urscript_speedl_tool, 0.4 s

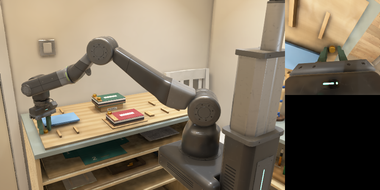R -452 522 1071, 0 100 0, -50 0 -87, 33. Base. Camera 550, 0 31 95, 100 -1 0

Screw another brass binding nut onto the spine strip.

speedl(in_tool([0.008, -0.009, -0.024, 0.00, 0.01, -0.09]), a=5)
rq_move(253)
set_base([0.000, 0.000, 0.000])
